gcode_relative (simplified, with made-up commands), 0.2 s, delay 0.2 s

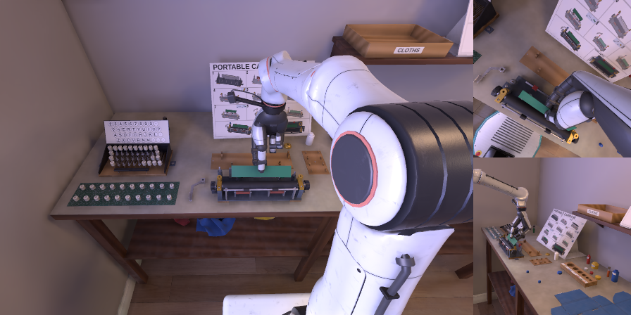R 510 67 100, -57 1 -82, 82 0 -57, 0, tips 22 56 176, 33 74 177, 9 74 177, -14 61 80, -31 60 72. Base. Camera 23 155 628, 71 -2 -71, -2 -100 0

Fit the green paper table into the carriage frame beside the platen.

G91 G1 X-0.3 Y0.5 Z-3.7 A0.2 B-0.4 C0.2 S0.0
